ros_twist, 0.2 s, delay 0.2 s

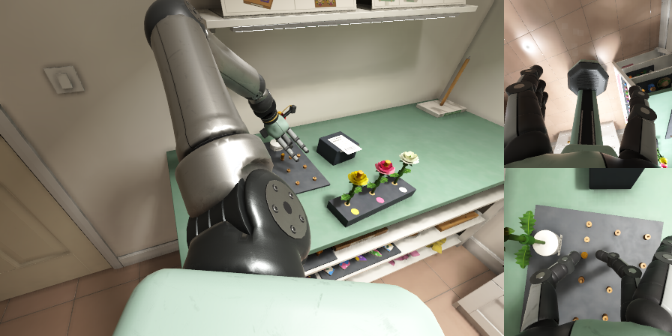R -16 -827 98, -42 -27 -87, -58 82 3, 23, tips 0 -21 145, 23 103 129, 0 19 147, -23 101 131. L 485 33 293, 0 0 -100, 0 -100 0, 126, tips 0 76 145, 23 -74 147, 0 -74 147, -23 -74 147. Base. Head -86 41. Camera 60 -88 605, 5 -75 -65, -100 -7 0

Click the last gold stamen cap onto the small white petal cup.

right_twist: {linear: {x: 0.005, y: -0.001, z: -0.009}, angular: {x: 0.00, y: 0.00, z: 0.00}}
right_gripper: {position: 0.024}
right_thumb: {thumb_x: 0.000, thumb_y: 0.000, thumb_z: 0.000}
right_index: {index_x: 0.000, index_y: 0.000, index_z: 0.000}
right_middle: {middle_x: 0.000, middle_y: 0.000, middle_z: 0.000}
right_ring: {ring_x: 0.000, ring_y: 0.000, ring_z: 0.000}
left_twist: {linear: {x: 0.000, y: 0.000, z: 0.000}, angular: {x: 0.00, y: 0.00, z: 0.00}}
left_gripper: {position: 0.126}
left_thumb: {thumb_x: 0.000, thumb_y: 0.000, thumb_z: 0.000}
left_index: {index_x: 0.000, index_y: 0.000, index_z: 0.000}
left_middle: {middle_x: 0.000, middle_y: 0.000, middle_z: 0.000}
left_ring: {ring_x: 0.000, ring_y: 0.000, ring_z: 0.000}
cmd_vel: {linear: {x: 0.000, y: 0.000}, angular: {z: 0.00}}
head: {pan: 0.00, tilt: 0.00}
